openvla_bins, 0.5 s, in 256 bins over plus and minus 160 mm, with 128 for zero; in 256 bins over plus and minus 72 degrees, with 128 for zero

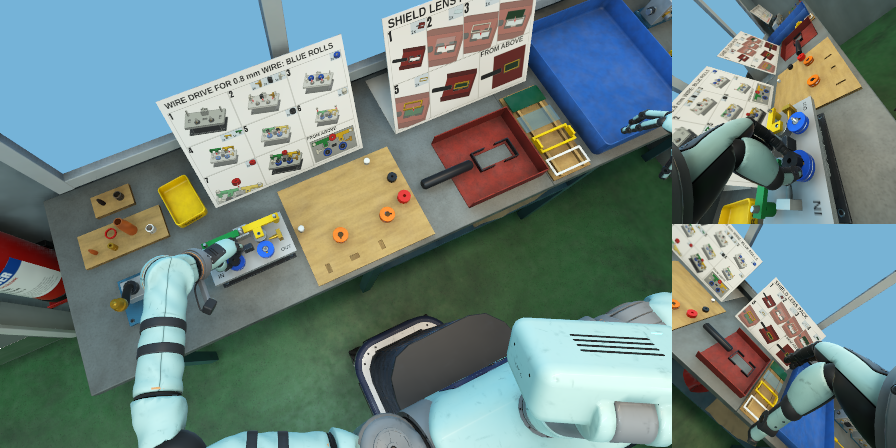R 541 -127 692, 0 30 95, -42 -87 28, 81, tips 13 -10 103, 18 89 104, 3 89 105. L -228 80 879, -1 31 95, -58 78 -26, 9, tips 14 -26 105, 13 -57 105, 5 -37 53. Base. Camera 966, 0 -31 -95

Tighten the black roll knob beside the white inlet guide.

128 128 128 128 128 128 255 128 128 128 128 128 128 128 128 128 128 127 128 128 147 186 24 127 142 132 127 118 131 128 128 128 128 128 128
